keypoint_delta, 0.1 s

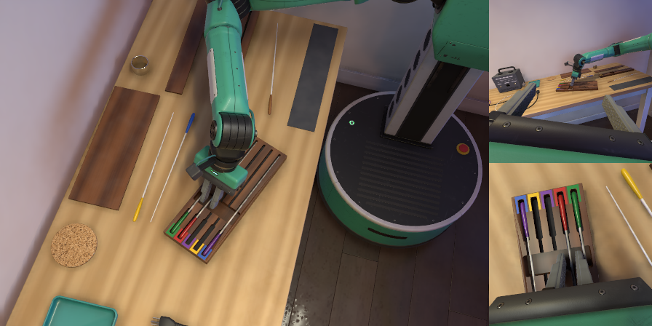R -47 1110 458, -24 91 -33, -82 -1 58, 16. L 509 825 232, -91 7 41, 41 33 85, 110. Camera 1132, 3 90 44, 100 -3 0

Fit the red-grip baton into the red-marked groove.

R500500500504500497496500502 L500500500500500500500500500
